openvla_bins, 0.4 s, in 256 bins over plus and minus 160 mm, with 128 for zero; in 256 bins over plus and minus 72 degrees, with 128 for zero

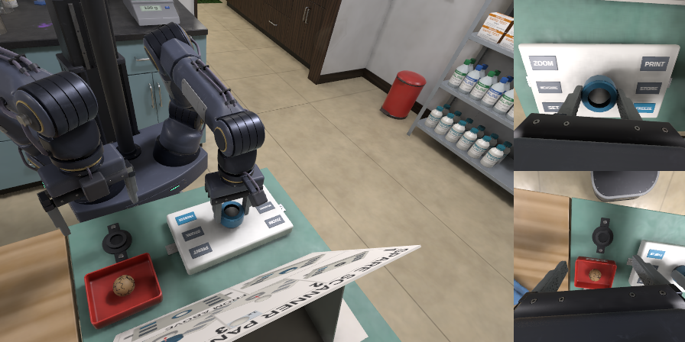R -283 72 539, -12 71 69, 74 -40 54, 110. L -57 94 670, -12 71 70, -91 21 -37, 56. Base. Camera 597, 12 -71 -69

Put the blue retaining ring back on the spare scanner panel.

128 128 128 128 128 128 255 128 131 132 128 127 126 107 128 128 128
